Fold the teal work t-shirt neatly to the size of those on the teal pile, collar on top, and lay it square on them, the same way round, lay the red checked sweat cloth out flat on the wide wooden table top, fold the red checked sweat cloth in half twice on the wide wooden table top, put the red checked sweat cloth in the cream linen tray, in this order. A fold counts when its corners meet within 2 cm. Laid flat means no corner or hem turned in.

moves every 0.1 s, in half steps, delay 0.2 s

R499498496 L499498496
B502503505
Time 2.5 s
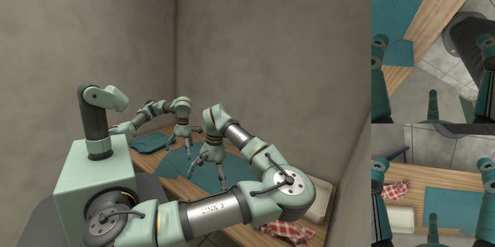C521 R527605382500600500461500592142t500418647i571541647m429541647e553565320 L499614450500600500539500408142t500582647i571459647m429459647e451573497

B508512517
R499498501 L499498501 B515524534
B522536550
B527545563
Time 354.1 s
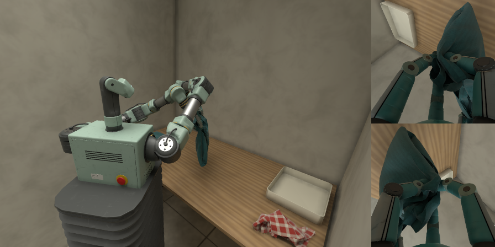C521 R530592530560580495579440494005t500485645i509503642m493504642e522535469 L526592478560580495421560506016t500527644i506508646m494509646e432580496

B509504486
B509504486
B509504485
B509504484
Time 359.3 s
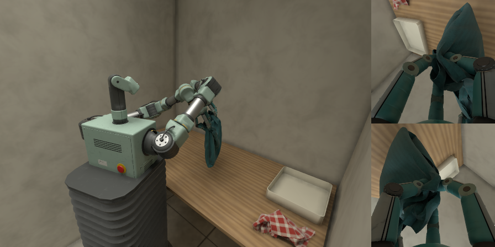C521 R552591527558580482576440477005t500485645i509503642m493504642e532535469 L537591477558580483424560523016t500527644i505507646m494510645e449580514

E637485
E635485
E617487
E585490
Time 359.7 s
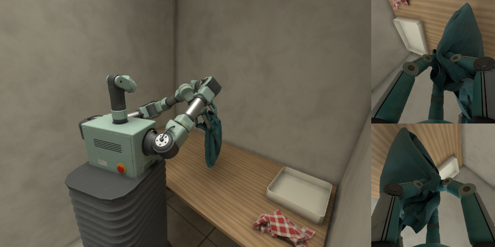C521 R552591527558580482576440477005t500485645i509503642m493504642e532535469 L537591477558580483424560523016t500527644i505507646m494510645e449580514

hold
hold
hold
hold
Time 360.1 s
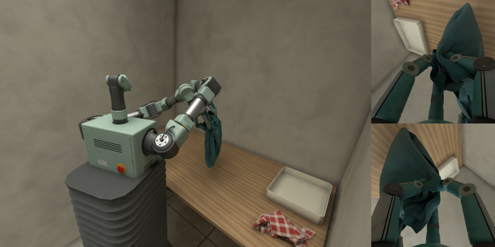C521 R552591527558580482576440477005t500485645i509503642m493504642e532535469 L537591477558580483424560523016t500527644i505507646m494510645e449580514

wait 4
R496498502502504500500 L488496503502504500500
R494498502506508500500 L480496505506508500500
R490496505510510499500 L471494512510510499500
R488496505512512499500 L465496514512512499500
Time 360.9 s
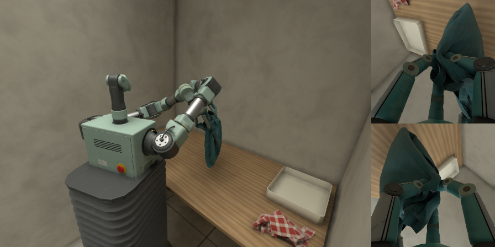C521 R552591527558580482576440477005t500485645i509503642m493504642e532535469 L537591477558580482424560523016t500527644i505507646m494510646e449580514

R486494507514514499500 L457494519514514499500
R487494509516516499500 L451496521516516499500
R485494509520518499500 L444494528520518499500
R483494509522520501500 L438494530522520501500
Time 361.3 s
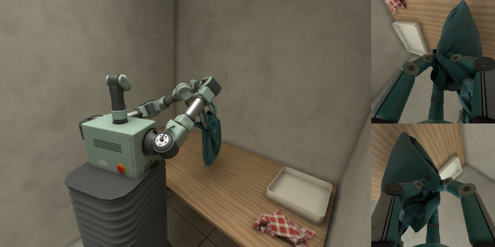C521 R551591528557581483574441468005t500485645i509503642m493504642e532535469 L532591479557580484426559532016t500527644i505507646m494510646e446579518

R481494509524522500500 L432494534524522500500
R479494509526524502500 L428494539526524502500
R477494509528526502500 L423494545528526502500
R473494510530528502500 L419494551530528502500
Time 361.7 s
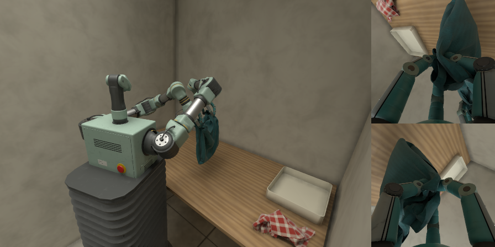C521 R549591529555582487570446454005t500485645i509503642m493504642e533536469 L523591484556582487431555547015t500527644i505507646m494510645e439577524

R471494510532530502500 L415494555530532502500i466511469
R467494510532532504500 L412494562532532504500
R465494510534534506500 L410492566534534506500
R463494510534534506500 L410494570534534506500
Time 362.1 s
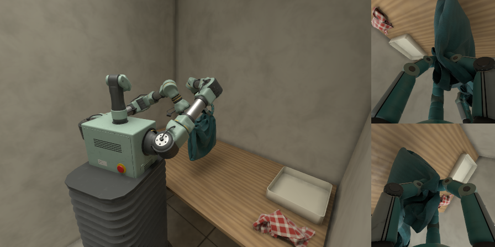C521 R545590531553584492562455435005t500485645i509502642m494504642e534536469 L511590492554584492439545565015t500527644i503506646m494510645e428573532

R463494510534534506500 L414494571534534506500m538508469
R460494508533534508500 L416494573532532506500i466513468
R458494509533534508500m523486481 L421494575533532508500
R458496509531532510500 L423494575533532508500
